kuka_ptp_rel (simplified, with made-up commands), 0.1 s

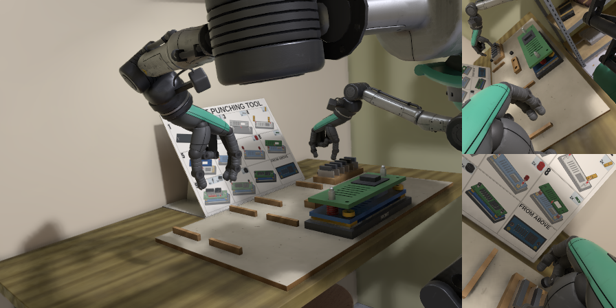R joints 33 17 1 82 17 -72 -3, 618 -321 900, 5 0 -100, 100 -1 5, 32, tips 15 14 124, 15 79 125, 6 43 74, -10 40 66, -21 39 60. L joints 78 80 -78 101 122 -76 -75, 407 313 1001, -1 0 -100, 0 100 0, 48, tips 15 -15 124, 23 -78 125, 7 -78 126, -10 -40 66, -21 -39 59. Torso joints 307. Base. Camera -152 800 1178, 71 -67 -18, -70 -71 -9

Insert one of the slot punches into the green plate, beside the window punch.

R: PTP_REL {A1 -0.36, A2 -0.18, A3 -0.09, A4 -0.75, A5 -0.26, A6 0.86, A7 0.16}
R: GRIP(32.1)
L: GRIP(48.2)
